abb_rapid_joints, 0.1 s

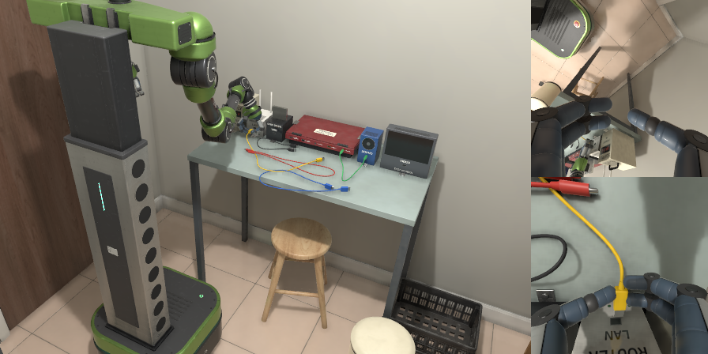R joints -15 28 76 -35 -102 -93, 631 -121 32, 2 12 -99, -18 98 11, 8, tips 0 -12 127, 12 13 129, -12 13 130. L joints 27 4 141 6 -102 -158, 441 341 201, 19 -24 -95, 78 62 0, 18, tips 0 18 129, 12 -17 130, -12 -17 130. Torso joints 636. Base. Camera -1054 -1040 1003, 76 37 -53, 46 -89 2
T_ROB_R: MoveAbsJ [-15.0,27.9,76.4,-34.7,-102.3,-92.9], vmax, fine, tool0;
T_ROB_R: g_MoveTo 7.9;
T_ROB_R: Set_thumb [0.0,-11.9,127.4];
T_ROB_R: Set_index [11.5,12.7,129.2];
T_ROB_R: Set_middle [-11.5,13.4,129.7];
T_ROB_L: MoveAbsJ [26.5,3.5,141.1,5.7,-101.5,-157.9], vmax, fine, tool0;
T_ROB_L: g_MoveTo 17.9;
T_ROB_L: Set_thumb [0.0,18.1,129.2];
T_ROB_L: Set_index [11.5,-16.9,130.5];
T_ROB_L: Set_middle [-11.5,-16.9,130.5];
Set_torso [636.5];
Set_base [0.0,0.0,0.0];

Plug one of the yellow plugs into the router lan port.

T_ROB_R: MoveAbsJ [-14.5,28.6,75.2,-34.3,-101.7,-92.4], vmax, fine, tool0;
T_ROB_R: g_MoveTo 0.0;
T_ROB_R: Set_thumb [0.0,-4.3,123.1];
T_ROB_R: Set_index [11.5,7.9,126.8];
T_ROB_R: Set_middle [-11.5,7.1,126.6];
T_ROB_L: Set_thumb [0.0,18.0,129.3];
T_ROB_L: Set_index [11.5,-16.7,130.6];
T_ROB_L: Set_middle [-11.5,-16.7,130.6];
Set_base [0.0,-0.1,0.0];
